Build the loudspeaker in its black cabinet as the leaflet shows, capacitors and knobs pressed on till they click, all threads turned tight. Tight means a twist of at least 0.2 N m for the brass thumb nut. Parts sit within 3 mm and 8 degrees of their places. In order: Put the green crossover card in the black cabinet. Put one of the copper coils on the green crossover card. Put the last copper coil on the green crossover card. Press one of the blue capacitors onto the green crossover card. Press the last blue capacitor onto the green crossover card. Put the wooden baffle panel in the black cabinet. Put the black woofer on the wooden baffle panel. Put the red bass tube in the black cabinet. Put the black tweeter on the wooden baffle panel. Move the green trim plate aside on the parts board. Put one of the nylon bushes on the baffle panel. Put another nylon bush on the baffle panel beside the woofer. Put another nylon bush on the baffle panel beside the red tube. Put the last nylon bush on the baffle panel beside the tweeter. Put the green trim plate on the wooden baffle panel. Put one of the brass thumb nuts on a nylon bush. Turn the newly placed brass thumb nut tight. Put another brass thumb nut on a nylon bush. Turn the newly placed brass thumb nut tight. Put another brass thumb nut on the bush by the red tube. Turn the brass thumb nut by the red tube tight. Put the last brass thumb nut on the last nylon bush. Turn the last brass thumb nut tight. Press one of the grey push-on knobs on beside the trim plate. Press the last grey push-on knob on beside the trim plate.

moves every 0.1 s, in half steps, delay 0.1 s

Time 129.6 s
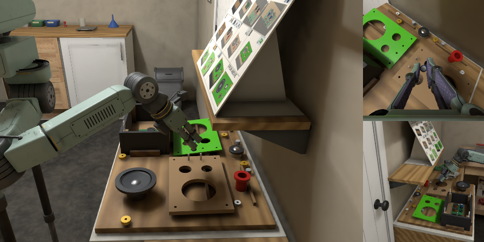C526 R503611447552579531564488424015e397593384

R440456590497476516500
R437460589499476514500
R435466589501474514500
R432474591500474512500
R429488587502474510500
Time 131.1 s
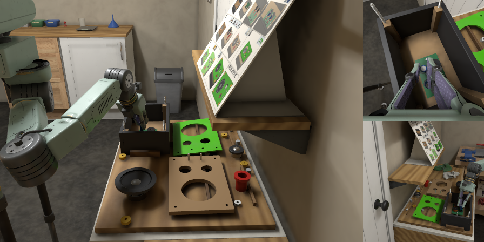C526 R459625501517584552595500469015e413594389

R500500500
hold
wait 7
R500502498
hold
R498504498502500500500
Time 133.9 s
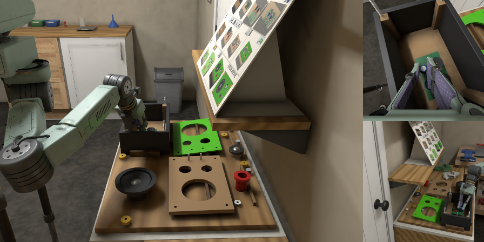C526 R459628500518583553595500469015e411597388

R502500500
R502496500
hold
hold
hold
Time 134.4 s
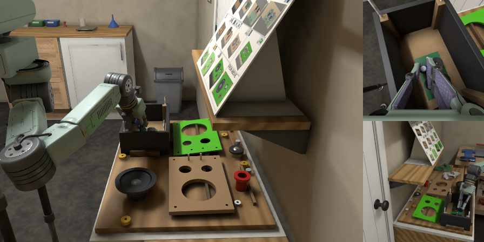C526 R459628501517584552595500469015e412596388

R500500500
R500502500500500500510
R500502500500500500508
hold
hold
R500496500
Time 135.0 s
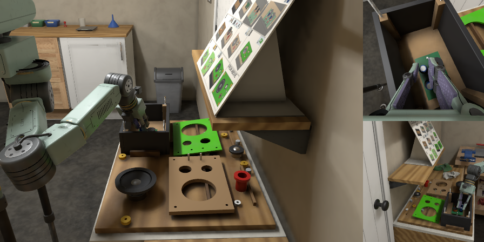C526 R459628501517584552595500469023e412596388

R502472496498500502500
R508446488496504504500
R521428467492514508500
R534424443488522512532
R543428426487528515500
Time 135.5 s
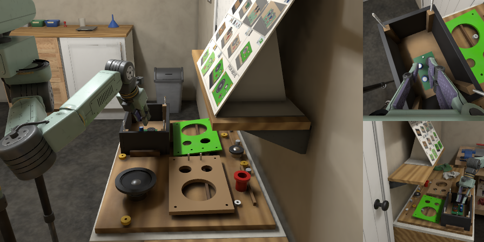C526 R462616496517586547593503463023e413589388

R547440418487530515500
R553460412484532513500
R556480410484532513500
R560498408486534513500
R562512405486534511500
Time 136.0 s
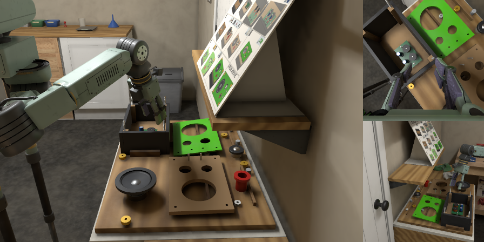C526 R475605473516593532578507438055e409574388

R560522406484532509500
R560532406484532507500
R561540412484532507500
R561548416486532507500
R563556419486532507500
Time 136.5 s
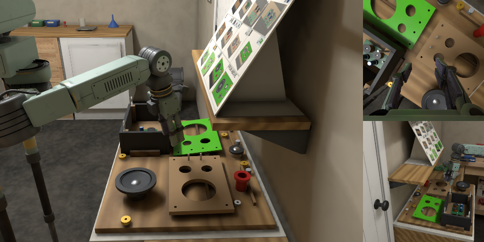C526 R491612450515598516557504418055e408569389

R561560426486532507500
R550558442488526504500
R536550461490518502500
R519534479
R508518494
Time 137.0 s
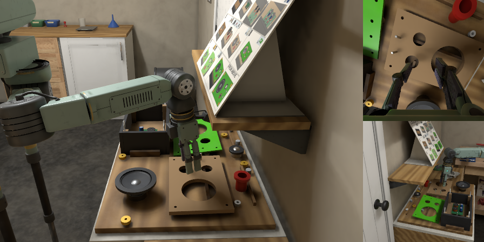C526 R503625435512599504537499407055e415571391

R500510498498500500500
R500506500
hold
hold
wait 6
R500522500500502504500
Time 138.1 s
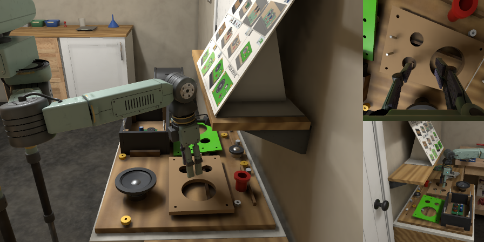C526 R504627434512599503537498407055e416571392

R498542498500502506500e514528501
R500542498500500506500e510528500
R500530498500500502460e506518500
R500514500500500500460e502506500
R498504500500500500460e500500500
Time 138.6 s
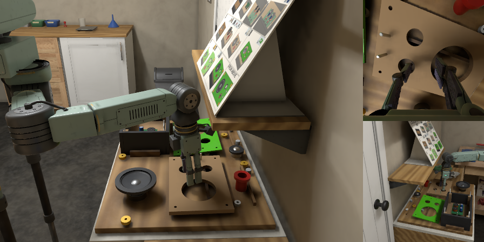C526 R504635434508600503536500407055e418576392

R500500500500500500460
R500500500500500500460
R500500500500500500490
R500496500500498500490
R494472502500490498490
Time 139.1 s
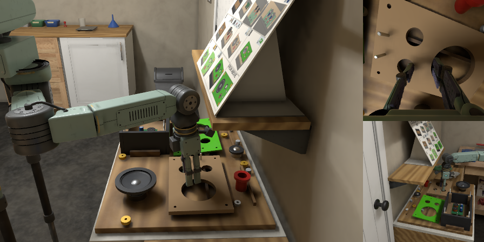C526 R504635434508600503536500407044e418576392

R486444505500478496500
R474416511498458496500
R465406517498438498500
R463406521500428498500
R465412525500426498500
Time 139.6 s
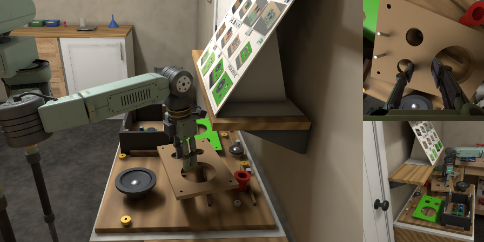C526 R499620436509599505562498421044e414570391

R469428531500428500500
R471440537498424500500
R474456545496424500500
R474470549494426500500
R474482553492428500500e515472515
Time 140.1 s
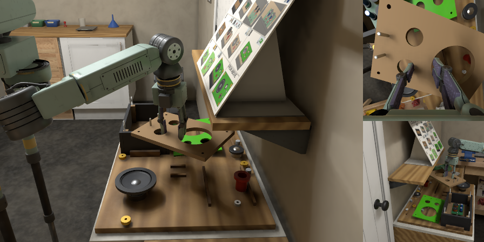C526 R491603445505599509598496479044e414566392

R474490555492428500500e517470517
R474492555492428500500e525488517
R476494559494426500500e535504517
R476496561496428502500e535502519
R476498563496428502500e527476525
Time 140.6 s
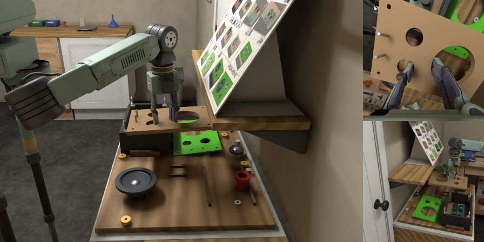C526 R484600459501600503589498545043e421563397

R477498565496428502500e529478527
R479498567498426502500e539496528
R479498569500426504500e549510532
R477500569500428504500e551514534
R475500573502428504500e544494538
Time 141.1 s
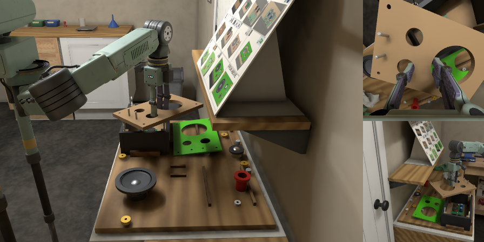C526 R478600477498600499541502591043e431561404

R475502577502428506500e538480543
R475502577502430506500e544488550
R477504573502434504500e548508546
R482510553502452504500
R487516533502470502500
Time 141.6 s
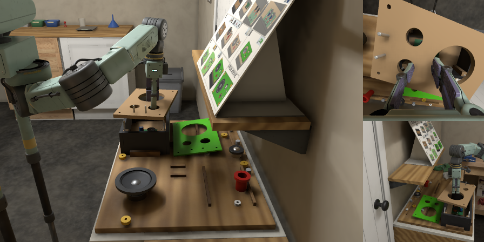C526 R472601496494600497478501597043e443560416

R495512514502486502500
hold
R500498500
hold
hold
hold
